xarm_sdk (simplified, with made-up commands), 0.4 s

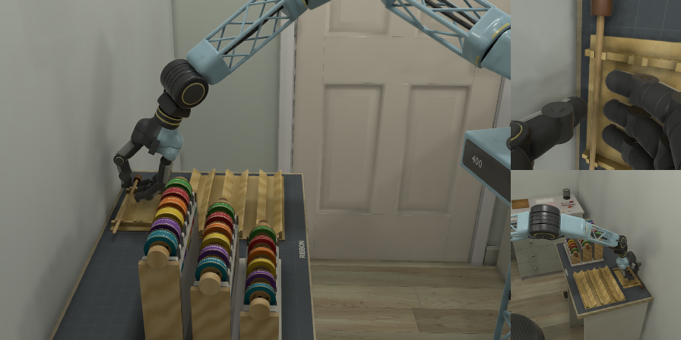R 833 -392 52, 44 -13 -89, -86 23 -45, 15, tips 0 -20 176, 30 17 178, 0 18 178, -30 18 178. Base. Camera 854 929 727, -20 -87 -44, -97 23 0
arm.set_servo_cartesian([833.4, -392.5, 51.7, -153.0, -0.5, -105.1])
arm.set_gripper_position(81)
arm.move_thumb(0.0, -20.3, 175.9)
arm.move_index(30.3, 17.5, 178.2)
arm.move_middle(0.0, 17.5, 178.2)
arm.move_ring(-30.3, 18.1, 178.4)
base.move(0.0, 0.0, 0.0)

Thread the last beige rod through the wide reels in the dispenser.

arm.set_servo_cartesian([845.6, -393.6, 25.8, -153.0, -0.5, -105.1])
arm.set_gripper_position(67)
arm.move_thumb(0.0, -18.3, 175.9)
arm.move_index(30.3, 15.5, 178.2)
arm.move_middle(0.0, 15.5, 178.2)
arm.move_ring(-30.3, 15.1, 178.4)
